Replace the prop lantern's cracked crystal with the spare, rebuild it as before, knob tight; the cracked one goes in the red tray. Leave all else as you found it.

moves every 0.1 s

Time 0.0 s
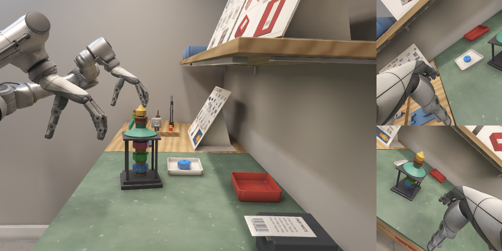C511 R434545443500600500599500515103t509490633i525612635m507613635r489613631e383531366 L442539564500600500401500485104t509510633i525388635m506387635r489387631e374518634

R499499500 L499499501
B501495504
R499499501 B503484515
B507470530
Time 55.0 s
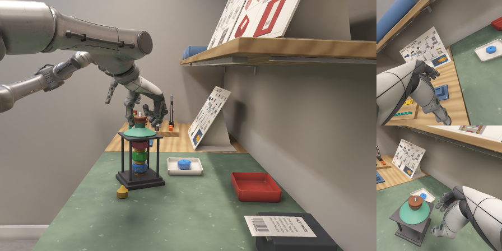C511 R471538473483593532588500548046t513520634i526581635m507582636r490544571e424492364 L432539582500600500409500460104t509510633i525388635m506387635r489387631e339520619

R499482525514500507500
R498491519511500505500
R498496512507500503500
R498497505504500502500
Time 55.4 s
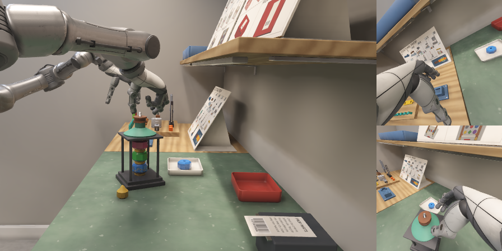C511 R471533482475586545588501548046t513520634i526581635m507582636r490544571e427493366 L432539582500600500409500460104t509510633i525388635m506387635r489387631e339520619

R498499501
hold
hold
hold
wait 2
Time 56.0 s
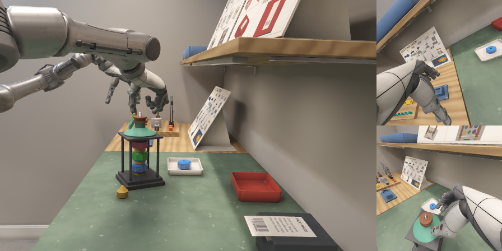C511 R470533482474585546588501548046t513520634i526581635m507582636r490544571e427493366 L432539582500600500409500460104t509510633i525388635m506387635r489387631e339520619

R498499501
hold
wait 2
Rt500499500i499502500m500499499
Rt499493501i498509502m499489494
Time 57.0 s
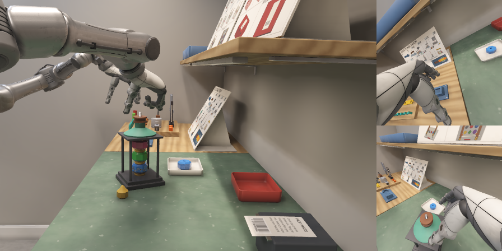C511 R470533483474585546588501548066t510495634i519608636m506548595r490544571e427493366 L432539582500600500409500460104t509510633i525388635m506387635r489387631e339520619

Rm501498489
Ri499501500m500500496
hold
R498503504500500499500t501505501i499497501
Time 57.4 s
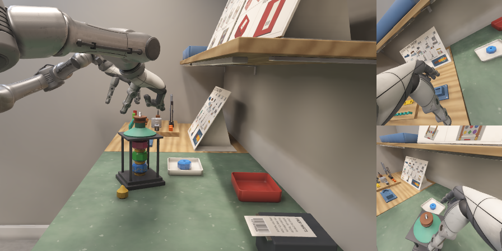C511 R470533483474585547588501548073t509490633i517611635m507547581r490544571e427493366 L432539582500600500409500460104t509510633i525388635m506387635r489387631e339520619

R495509512t501509501i499495501
R493514517t502511501i500492501
R492515517t502511500i500490500
R493512513t500503500i500497500
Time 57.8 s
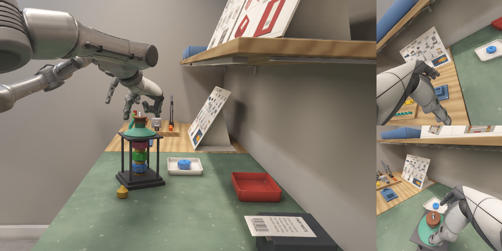C511 R467539490474585546588500548054t511503634i516600636m507547580r490544571e430492371 L432539582500600500409500460104t509510633i525388635m506387635r489387631e339520619

R494508508t501503500i500498500e504495509
R496504504t501504500i500497500
Rt500503500i500497500
R499500500t501503500i500497500
Rt501503500i500497500
R499500500
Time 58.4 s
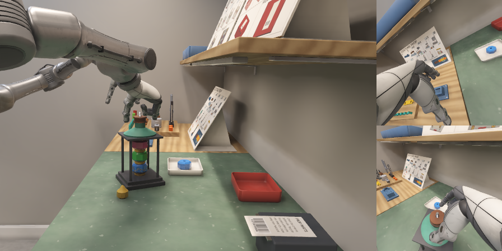C511 R466541491475585546588500548047t512508634i516596636m507547580r490544571e430491373 L432539582500600500409500460104t509510633i525388635m506387635r489387631e339520619

Rt501503500i500497500
Rt501503500i500497500
Rt501503500
Rt501503500i500497500
Rt501503500i500497500
Ri500497500
Rt501503500i500497500
Ri500496500
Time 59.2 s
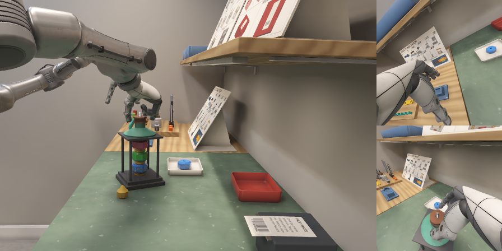C511 R466541491475585546588500548037t513514634i516589636m507547580r490544571e430491373 L432539582500600500409500460104t509510633i525388635m506387635r489387631e339520619

hold
Rt500501500i500496500
Rt500501500i500495499
R498499500t500502500i500495499
Ri500495500
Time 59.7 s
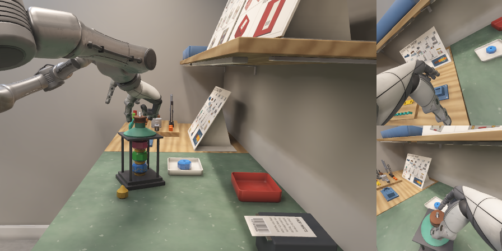C511 R466541491475585546588500548033t513516634i516583635m507547580r490544571e430491373 L432539582500600500409500460104t509510633i525388635m506387635r489387631e339520619

Rt501503500i500496500
Rt501503500i500496500
Rt501504500i500495500
Rt501504500
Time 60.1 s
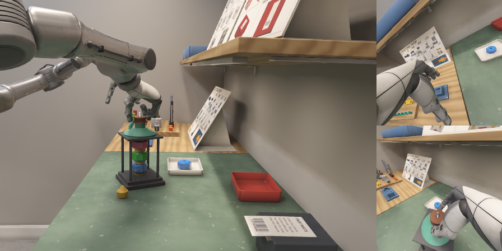C511 R466541492475585546588500548027t513519634i517578635m507547580r490544571e430491373 L432539582500600500409500460104t509510633i525388635m506387635r489387631e339520619

Rt501504500i500496500
Rt501504500i500501500
Rt500502500i500497500
Rt500506499i500492498m500500498r500500498
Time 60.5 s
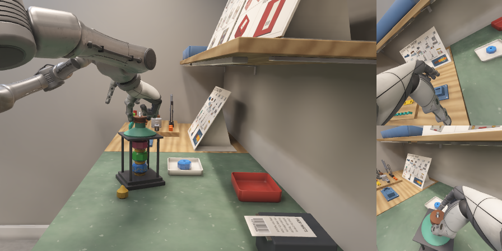C511 R466541492475585546588500548024t514522634i517577636m507547580r490544571e430491373 L432539582500600500409500460104t509510633i525388635m506387635r489387631e339520619

Rt500509498i501487497m500500496r500500497
Rt500510498r500500497
Rt500511498i501488498m500500497r500500497
R499499500t500512498m500500497r500500497
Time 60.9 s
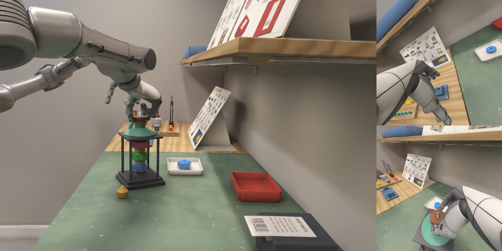C511 R466541492475585546588500548022t514522634i516575635m507547576r490544568e430491373 L432539582500600500409500460104t509510633i525388635m506387635r489387631e339520619

Rt500511498m500500497r500500497
R499494500t500511498m500500497r500500497
R499486499t501512498m500500497r500501497
R499475499t500512498m500500497r500501497
